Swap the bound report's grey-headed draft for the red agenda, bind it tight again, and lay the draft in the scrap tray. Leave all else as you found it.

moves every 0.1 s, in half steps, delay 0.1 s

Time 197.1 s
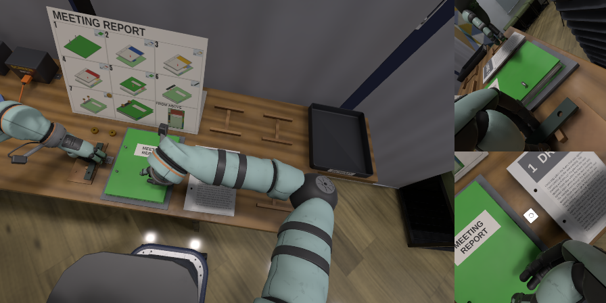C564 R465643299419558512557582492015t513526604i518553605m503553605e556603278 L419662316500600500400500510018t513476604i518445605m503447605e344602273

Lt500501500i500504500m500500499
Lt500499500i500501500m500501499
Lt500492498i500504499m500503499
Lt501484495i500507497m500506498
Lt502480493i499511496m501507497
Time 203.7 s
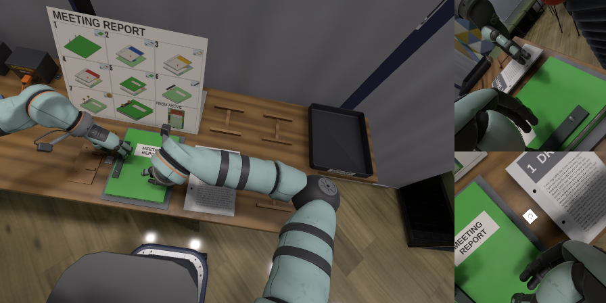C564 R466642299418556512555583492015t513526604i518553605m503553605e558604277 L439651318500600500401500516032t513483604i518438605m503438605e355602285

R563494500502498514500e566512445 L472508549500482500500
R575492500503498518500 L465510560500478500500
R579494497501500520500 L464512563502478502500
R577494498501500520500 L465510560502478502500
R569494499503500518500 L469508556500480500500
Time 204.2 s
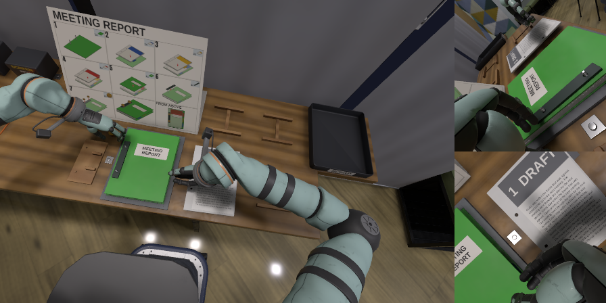C564 R485641299410542513542591494015t513526604i518553605m503553605e575606260 L430655333500600500400500498033t513483604i518438605m503437605e355603285

R550496498502500512500 L476506540500486500500
R530496499501500508500 L484504525502490502500
R512496500 L492500511
R504498497
L500496498500500500500
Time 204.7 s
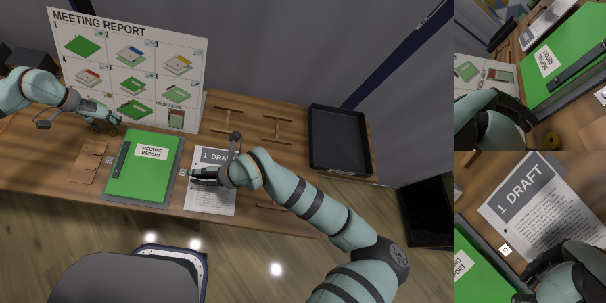C564 R495640299407534513533594495015t513526604i518553605m503553605e584605247 L425656342500600500401500488033t513483604i518438605m503437605e356603286

R500498498
hold
hold
R498498498
hold
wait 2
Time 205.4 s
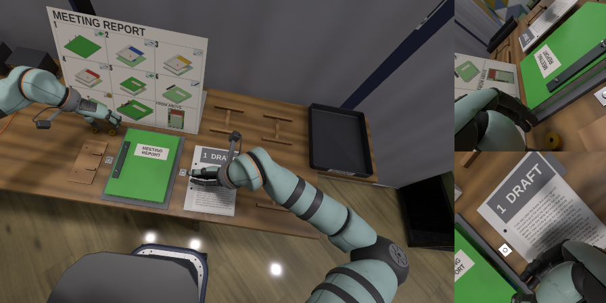C564 R494641299407534513534594495015t513526604i518553605m503553605e584605248 L425656342500600500401500488033t513483604i518438605m503437605e356603286

L501502496t500498500i500501500m500501500
L501508496t500492499i500505499m500503499
L503516495t500497500i500501500m500501500
L503522495t500491498i500505499m500503499
L503524495t500503501i500499501m500501501
L501522496
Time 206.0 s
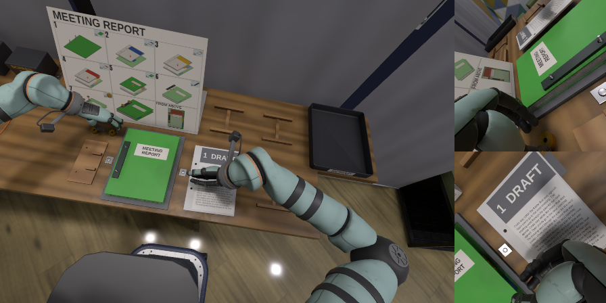C564 R494641299407534513534594495015t513526604i518553605m503553605e584605248 L426660341500600500401500488025t513478604i518441605m503439605e357605285

L501514496t500505501
L502508498
hold
L500498498
hold
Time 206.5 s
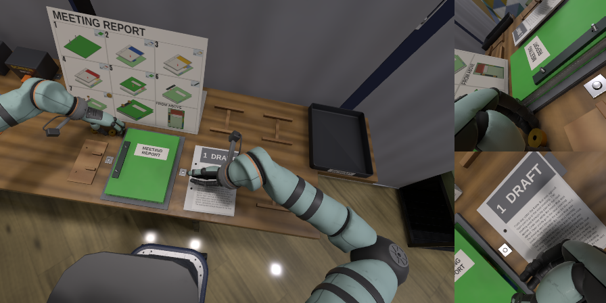C564 R494641299407534513534594495015t513526604i518553605m503553605e584605248 L426665341500600500401500488029t513481605i518440606m503440606e358608285

hold
Lt500494500i500506500m500506500
hold
Li500507500m500506500
Lt500495500i500507500m500507500
Lt500495500i500507500
Lt500499499i500503499m500502499
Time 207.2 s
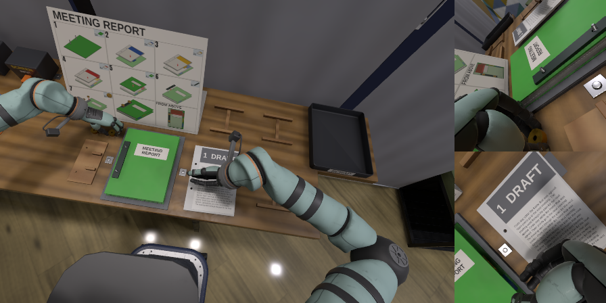C564 R494641299407534513534594495015t513526604i518553605m503553605e584605248 L426665341500600500401500488016t513476605i518448606m503448606e358608285

L500498498t501488496i499507497m500504497
Lt502478492i499512495m500507496
Lt503472489i499517493m501509496
Lm501509496
Lt502474489i499517493m501510496
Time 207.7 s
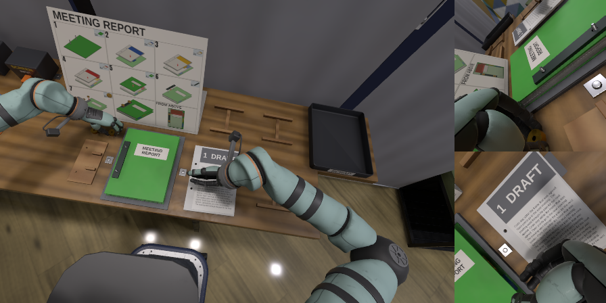C564 R494641299407534513534594495015t513526604i518553605m503553605e584605248 L426665341500600500401500488012t513474604i518450605m503448606e358608285

hold
Li498516493
hold
hold
L500490498
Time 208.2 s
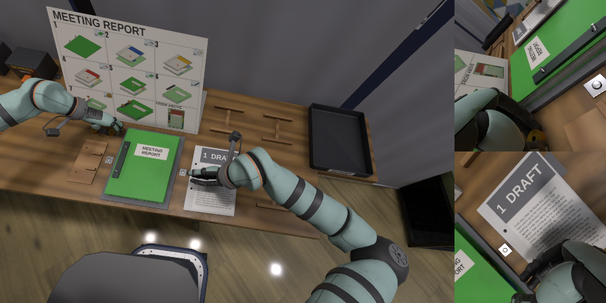C564 R494641299407534513534594495015t513526604i518553605m503553605e584605248 L426665341500600500401500488012t513474604i517450605m504448606e358608285

L500480498
L501466496500498498500
L505456493500494498500
L510452488500484500500
L517456481500476500500
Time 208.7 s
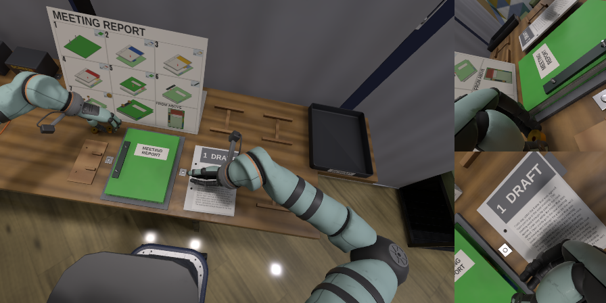C564 R494641299407534513534594495015t513526604i518553605m503553605e584605248 L428656340500600500402500481012t513474604i517450605m504448606e355604285

L528464471500476500500
L536472462498480500500
L542484457498488500500
L545492454500494498500
L536496462
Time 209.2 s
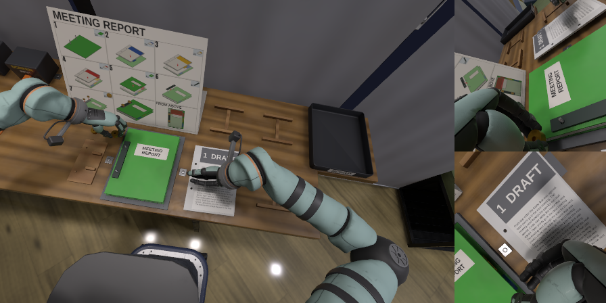C564 R494641299407534513534594495015t513526604i518553605m503553605e584605248 L436650331500600500406500467012t513474604i517450605m504448606e354602284

L524498474
L512498486
hold
hold
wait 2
L500500498
